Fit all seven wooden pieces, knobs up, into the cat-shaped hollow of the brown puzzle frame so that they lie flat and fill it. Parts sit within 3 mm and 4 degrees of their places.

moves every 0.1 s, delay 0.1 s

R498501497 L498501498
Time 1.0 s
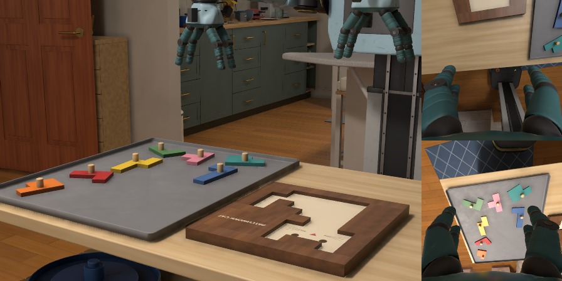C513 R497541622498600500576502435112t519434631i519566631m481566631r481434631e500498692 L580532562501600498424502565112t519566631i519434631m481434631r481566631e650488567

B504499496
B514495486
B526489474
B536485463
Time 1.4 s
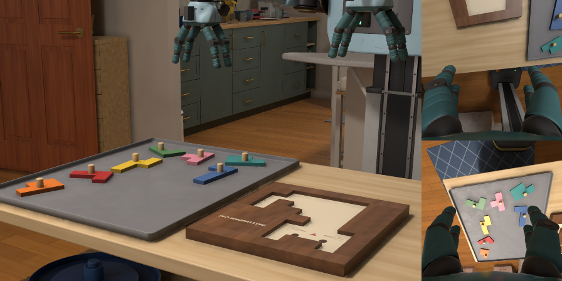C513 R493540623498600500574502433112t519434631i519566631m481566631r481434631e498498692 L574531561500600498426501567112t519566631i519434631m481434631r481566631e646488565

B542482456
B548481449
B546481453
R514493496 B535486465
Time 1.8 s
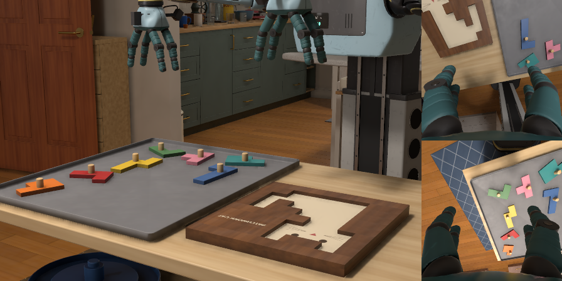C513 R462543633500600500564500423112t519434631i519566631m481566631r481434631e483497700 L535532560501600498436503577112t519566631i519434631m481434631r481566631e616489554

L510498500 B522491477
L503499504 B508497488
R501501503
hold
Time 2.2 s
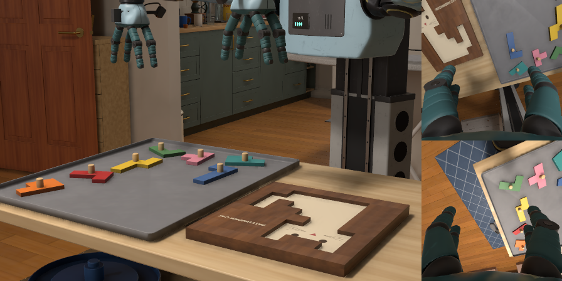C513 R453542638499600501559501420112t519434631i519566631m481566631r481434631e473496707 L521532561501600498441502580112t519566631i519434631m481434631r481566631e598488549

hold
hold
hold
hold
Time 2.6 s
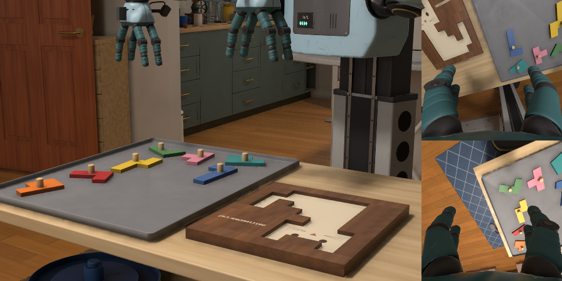C513 R456541639499600500559501420112t519434631i519566631m481566631r481434631e474497707 L523531562500600498441502580112t519566631i519434631m481434631r481566631e598488549

hold
hold
hold
R499501500
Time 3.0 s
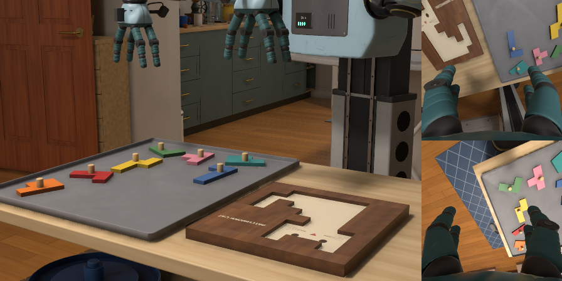C513 R455541638499600501560501420112t519434631i519566631m481566631r481434631e474497707 L523532561500600498440502580112t519566631i519434631m481434631r481566631e598488549

hold
R499502497 L499503498t500497500i500504500m500504500r500496500
L499517504500494500500t500488500i500512500m500512500r500488500
R500501497 L499534514500487500500t500488500i500512500m500512500r500488500
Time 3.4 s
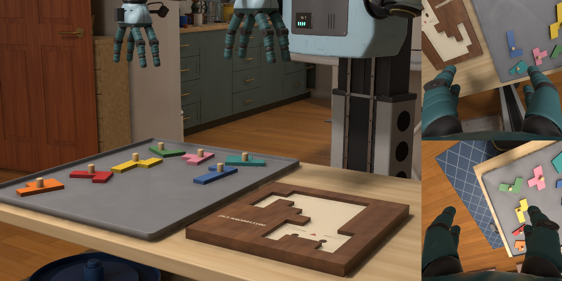C513 R455541638499600500560501420112t519434631i519566631m481566631r481434631e474497707 L523532562500600498440502580112t519564631i519436631m481436631r481564631e598488549

L498547526501477500500t500489500i500511500m500511500r500489500
L497551536501469500500t500489500i500511500m500511500r500489500
L496552543501463501500t500489500i500511500m500511500r500489500
L495552547501461501500t500489500i500511500m500511500r500489500
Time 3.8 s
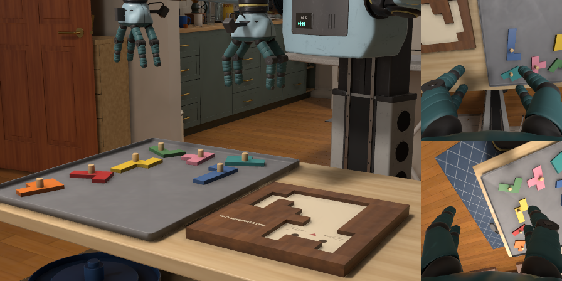C513 R455541638499600501560501420112t519434631i519566631m481566631r481434631e474497707 L522548572501600498419502559082t519548631i519450631m481450631r481550631e596492549

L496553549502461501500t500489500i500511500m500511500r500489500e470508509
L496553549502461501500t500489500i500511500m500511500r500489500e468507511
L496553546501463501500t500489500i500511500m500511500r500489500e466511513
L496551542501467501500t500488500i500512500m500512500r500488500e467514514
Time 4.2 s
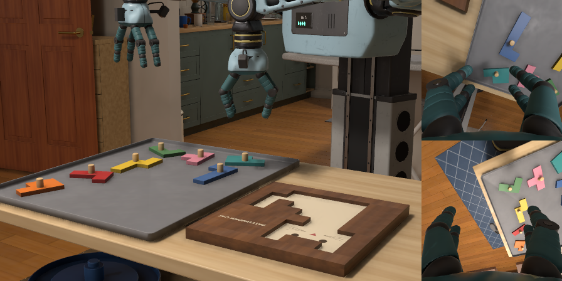C513 R455541638499600501560501420112t519434631i519566631m481566631r481434631e474497707 L521566590501600499401501514055t519534631i519463632m481463632r481537632e587497551

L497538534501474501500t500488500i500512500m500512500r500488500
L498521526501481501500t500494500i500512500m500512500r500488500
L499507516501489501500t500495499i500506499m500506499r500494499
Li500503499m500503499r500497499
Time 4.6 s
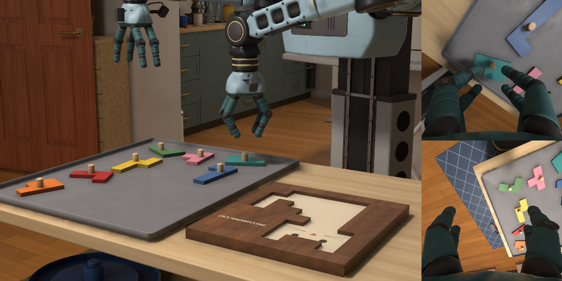C513 R455541638499600500560501420112t519434631i519566631m481566631r481434631e474497707 L520578602501600500401501483030t519523631i519476632m481477632r481524632e579502555

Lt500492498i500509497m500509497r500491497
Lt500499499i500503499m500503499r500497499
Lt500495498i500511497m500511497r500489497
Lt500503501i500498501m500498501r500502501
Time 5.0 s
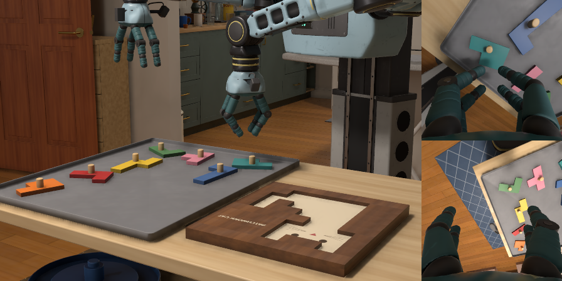C513 R455541638499600500560501420112t519434631i519566631m481566631r481434631e474497707 L520578603500600500402500481020t519518630i519482630m481482630r481518630e578502555

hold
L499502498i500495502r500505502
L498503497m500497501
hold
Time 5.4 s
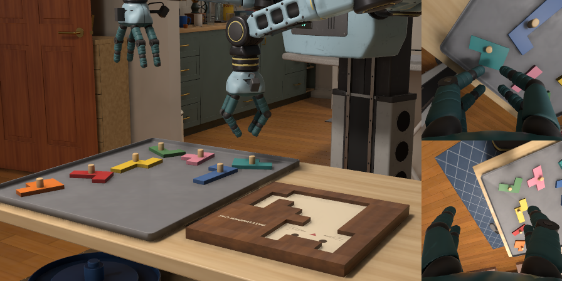C513 R455541638499600500560501420112t519434631i519566631m481566631r481434631e474497707 L520578603500600500402500481023t519520631i519481631m481481631r481519631e578503555

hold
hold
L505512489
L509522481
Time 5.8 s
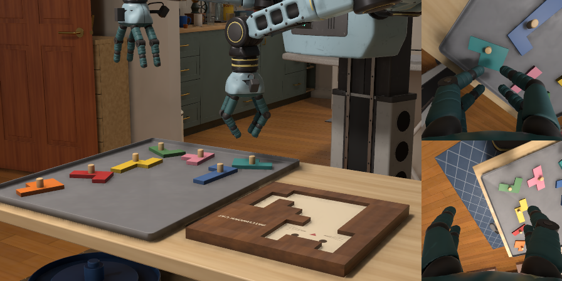C513 R455541638499600500560501420112t519434631i519566631m481566631r481434631e474497707 L519578602500600500402500481024t519520631i519480631m481480631r481520631e578503555

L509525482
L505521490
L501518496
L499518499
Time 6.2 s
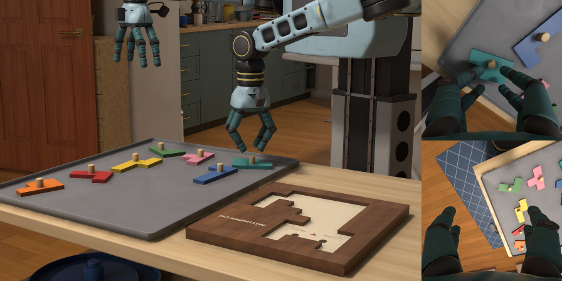C513 R455541638499600501560501420112t519434631i519566631m481566631r481434631e474497707 L522587598500600500402500481024t519520631i519480631m481480631r481520631e581506553

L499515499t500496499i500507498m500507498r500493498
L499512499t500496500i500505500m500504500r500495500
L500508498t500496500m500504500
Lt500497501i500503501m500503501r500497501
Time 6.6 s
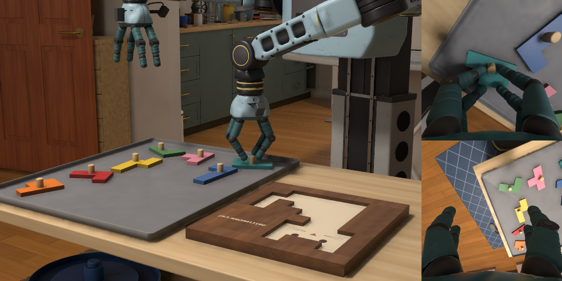C513 R455541638499600500560501420112t519434631i519566631m481566631r481434631e474497707 L522591598500600500402500481016t519517630i519485630m481484630r481515630e580508554

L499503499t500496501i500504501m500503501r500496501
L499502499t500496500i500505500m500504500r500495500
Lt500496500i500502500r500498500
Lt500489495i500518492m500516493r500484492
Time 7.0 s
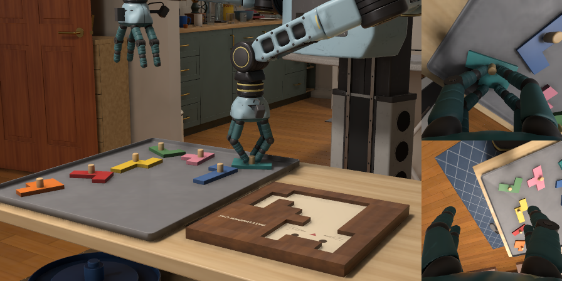C513 R455541638499600500560501420112t519434631i519566631m481566631r481434631e474497707 L522591598500600500402500481011t519514632i519487632m481487631r481511631e580509554

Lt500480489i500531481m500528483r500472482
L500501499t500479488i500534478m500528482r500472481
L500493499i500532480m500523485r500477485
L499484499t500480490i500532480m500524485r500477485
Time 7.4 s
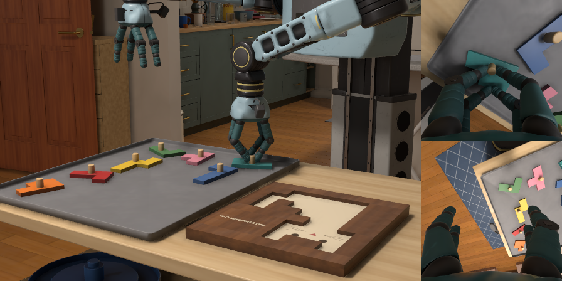C513 R455541638499600500560501420112t519434631i519566631m481566631r481434631e474497707 L522591598500600500402500481007t519512630i519488631m481495628r481505628e580509554

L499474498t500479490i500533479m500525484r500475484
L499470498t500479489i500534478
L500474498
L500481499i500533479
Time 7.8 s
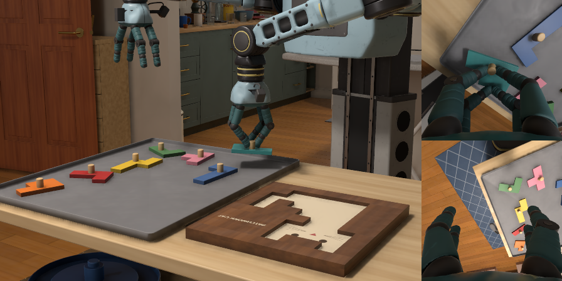C513 R455541638499600500560501420112t519434631i519566631m481566631r481434631e474497707 L522581598500600500402500481007t519511630i519488631m481495628r481504628e582505553

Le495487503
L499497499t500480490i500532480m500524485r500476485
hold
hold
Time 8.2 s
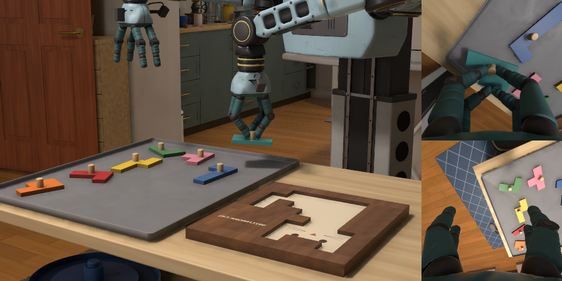C513 R455541638499600500560501420112t519434631i519566631m481566631r481434631e474497707 L522577598500600500402500481007t519512630i519488631m481494628r481504628e582502553

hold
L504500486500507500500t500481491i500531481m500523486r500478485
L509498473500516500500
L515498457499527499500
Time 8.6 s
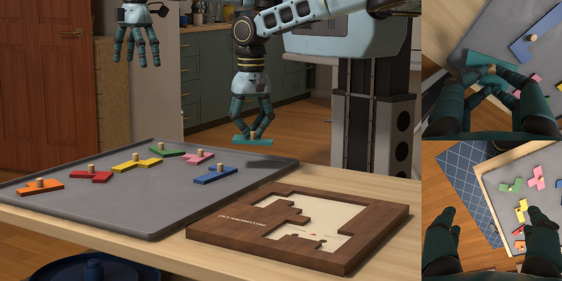C513 R455541638499600500560501420112t519434631i519566631m481566631r481434631e474497707 L523577595500600500401500486007t519512630i519488631m481494628r481504628e583502552

L520498446499536499500
L523499438498541499500
L525500434498542500500
L527501433498543500500e542495494
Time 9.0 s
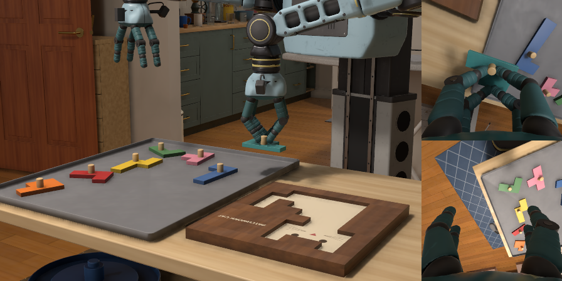C513 R455541638499600500560501420112t519434631i519566631m481566631r481434631e474497707 L532576573500600498406500535007t519512630i519488631m481494628r481504628e601502547

L528502433498543499500e543495496
L529501433498543500500t500482491m500522486r500479486e540496499
L530502434498543500500
L531502434498543500500
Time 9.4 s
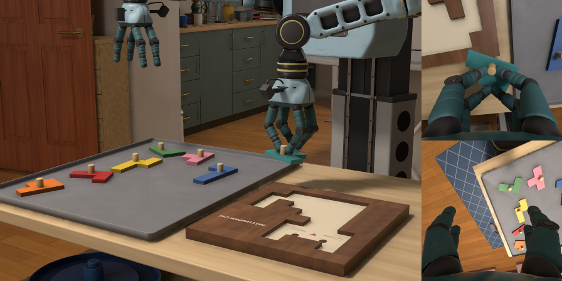C513 R455541638499600500560501420112t519434631i519566631m481566631r481434631e474497707 L542576550498600497437501578007t519512630i519488631m481494628r481504628e616502546

L532502434498543500500
L532502435498543501500
L531502437498543501500
L528502445498540501500
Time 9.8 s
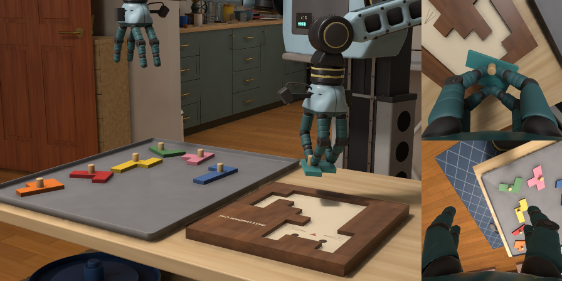C513 R455541638499600500560501420112t519434631i519566631m481566631r481434631e474497707 L553576530495600496479502598007t519512630i519488631m481494628r481504628e625503547

L523503455499535501500
L516503468499527500500
L510504478499519500500
L504510488
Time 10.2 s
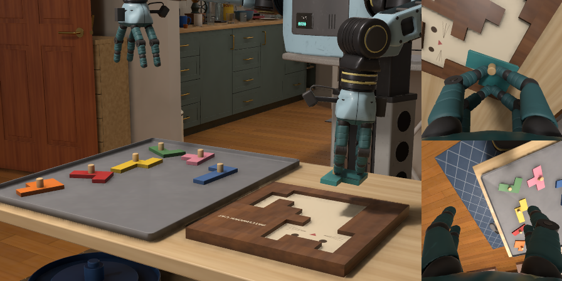C513 R455541638499600500560501420112t519434631i519566631m481566631r481434631e474497707 L561576515493600498519504598007t519512630i519488631m481494628r481504628e630505548

L501517494500504500500
L500520497
L499518497
L499512498
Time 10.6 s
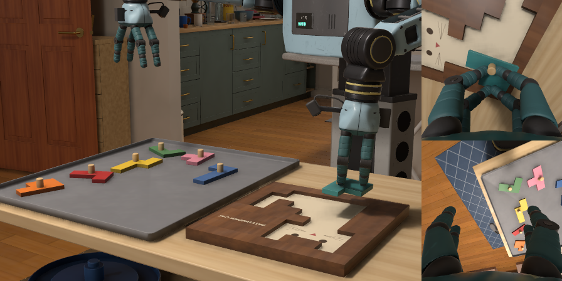C513 R455541638499600500560501420112t519434631i519566631m481566631r481434631e474497707 L562581513493600498525504597007t519512630i519488631m481494628r481504628e629506548

L499507498
hold
hold
hold
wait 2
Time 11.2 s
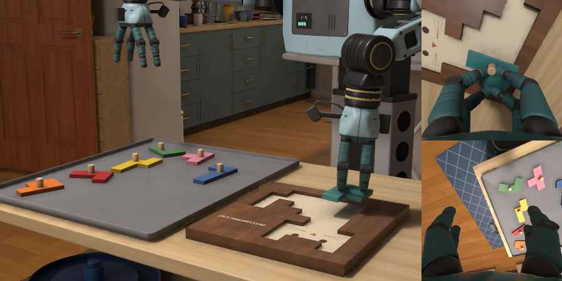C513 R455541638499600500560501420112t519434631i519566631m481566631r481434631e474497707 L562582513492600498525504597007t519512630i519488631m481494628r481504628e628506547

L499503497
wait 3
L496509499500501500500
L493514500
L494514500e500497499
L496510498t500482492i500532480r500478486e504495500
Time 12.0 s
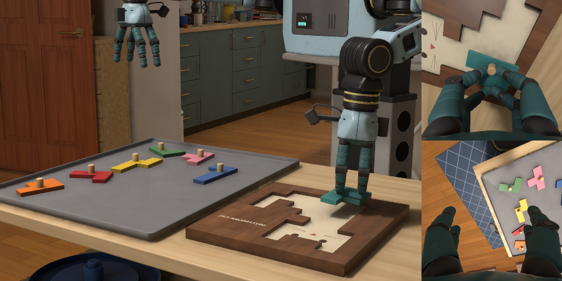C513 R455541638499600500560501420112t519434631i519566631m481566631r481434631e474497707 L561584514492600498526504597007t519512630i519488631m481494628r481504628e627507547

L499508498
L499509498
L499508498
L500506498i500531481r500479487
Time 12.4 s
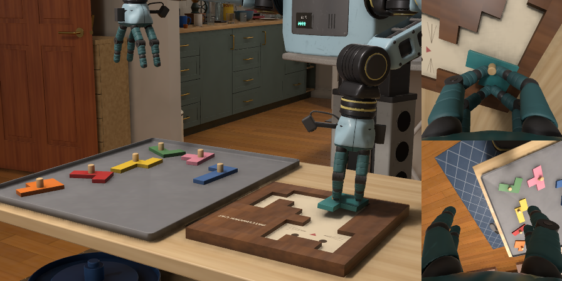C513 R455541638499600500560501420112t519434631i519566631m481566631r481434631e474497707 L560587514492600497526505597007t519512630i519489631m481494628r481504628e625507547

L501504498t500482492i500530481m500521487
L502503498
L502503498t500483492
Lr500480487
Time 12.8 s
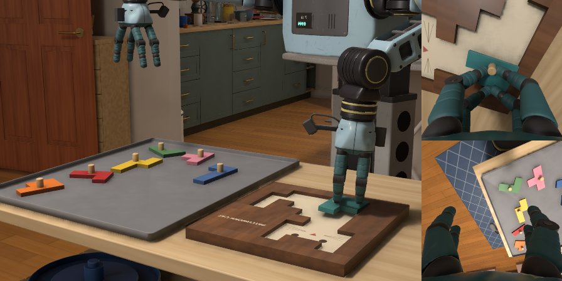C513 R455541638499600500560501420112t519434631i519566631m481566631r481434631e474497707 L561588514492600497526504597007t519512631i519489631m481494628r481504628e626507547

L499504498500500498500
L498505498500500496500
L497505498499500495500
L498505498499500495500
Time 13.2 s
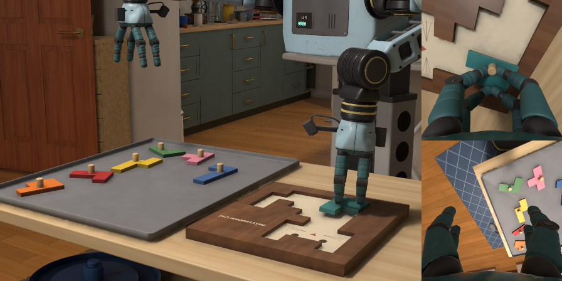C513 R455541638499600500560501420112t519434631i519566631m481566631r481434631e474497707 L561588514494600497526504597007t519512630i519489631m481494628r481504628e625507547

L498505498499500496500
L499505498
L499505498
L499504498500501499500
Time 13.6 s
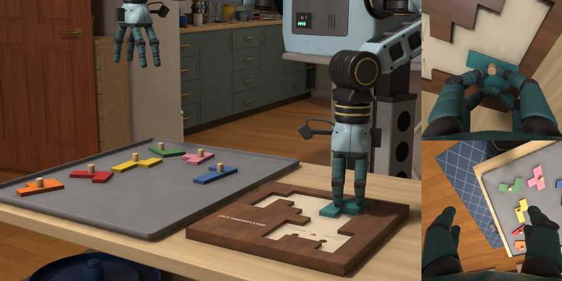C513 R455541638499600500560501420112t519434631i519566631m481566631r481434631e474497707 L561589514499600496526504596007t519512630i519489631m481494628r481504628e622507546

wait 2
Lt500487495i500524487m500517491r500484491
Lt500495498i500509496m500506497r500494497
Lt500501500i500499500m500499500r500501500
Lt500503500i500497500m500497500r500503500
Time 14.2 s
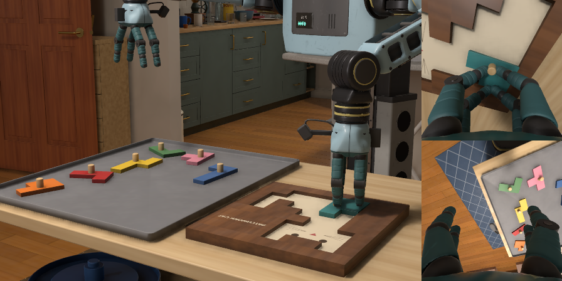C513 R455541638499600500560501420112t519434631i519566631m481566631r481434631e474497707 L560589514500600495527504596008t519512630i519488631m481494629r481505629e622507546

Lt500503500i500497500m500497500r500503500
hold
L499503498t500502500
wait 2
Lt500502501
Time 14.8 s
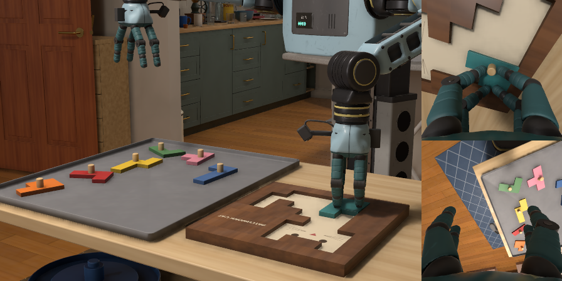C513 R455541638499600500560501420112t519434631i519566631m481566631r481434631e474497707 L560590514500600495527504596015t519516630i519484631m481490629r481508629e622507546

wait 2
L499491498t500507501i500496500m500493501r500508501
L498481500t500508501m500492502r500510502
L491478508501502500500t500503500m500492502r500509502
L482484519501505500500t500499500m500495501r500506501
